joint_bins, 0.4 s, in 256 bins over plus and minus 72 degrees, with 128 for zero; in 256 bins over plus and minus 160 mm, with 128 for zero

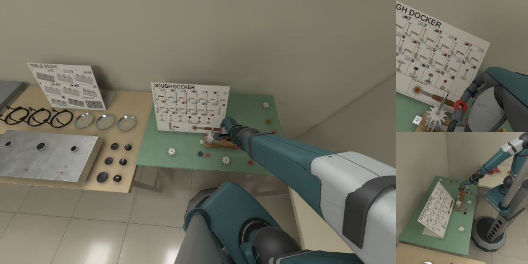R joints -59 -1 141 -2 29, 250 378 209, -19 26 -95, 81 59 0, 9, tips 18 30 107, 18 62 108, 7 45 63. Torso joints 691. Base. Head 50 62. Camera -18 222 763, 30 36 -88, 76 -65 0

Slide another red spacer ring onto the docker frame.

128 128 128 128 128 16 128 125 129 128 130 129 128 127 130 128 128 128 128 128 128
